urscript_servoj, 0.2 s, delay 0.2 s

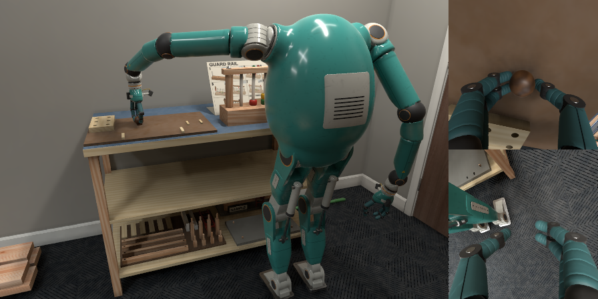R joints -33 18 -15 51 136 -15 -14, -98 -324 413, 30 13 -94, -24 -95 -21, 39, tips 0 -29 145, 12 28 147, -12 28 147. L joints 61 82 -81 50 112 -67 -8, 415 659 839, 0 0 -100, -97 -25 0, 34, tips 0 26 145, 12 -26 146, -12 -25 147. Torso joints 486. Base. Camera -1053 707 1237, 89 -29 -37, -31 -95 -1
servoj([-0.5738, 0.3056, -0.2592, 0.8983, 2.3768, -0.2557, -0.2503]) # right
rq_move(175) # right
set_thumb([0.000, -0.029, 0.145]) # right
set_index([0.012, 0.028, 0.147]) # right
set_middle([-0.012, 0.028, 0.147]) # right
servoj([1.0586, 1.4272, -1.4174, 0.8789, 1.9548, -1.1712, -0.1370]) # left
rq_move(186) # left
set_thumb([0.000, 0.026, 0.145]) # left
set_index([0.012, -0.026, 0.146]) # left
set_middle([-0.012, -0.025, 0.147]) # left
set_torso([0.486])
set_base([0.000, 0.000, 0.0000])

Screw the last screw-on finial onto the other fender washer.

servoj([-0.5737, 0.3051, -0.2585, 0.8973, 2.3768, -0.2566, -0.2512]) # right
set_index([0.012, 0.028, 0.146]) # right
set_middle([-0.012, 0.028, 0.146]) # right
servoj([1.0667, 1.4386, -1.4157, 0.8911, 1.9508, -1.1803, -0.1227]) # left
rq_move(217) # left
set_thumb([0.000, 0.014, 0.141]) # left
set_index([0.012, -0.016, 0.144]) # left
set_middle([-0.012, -0.015, 0.145]) # left
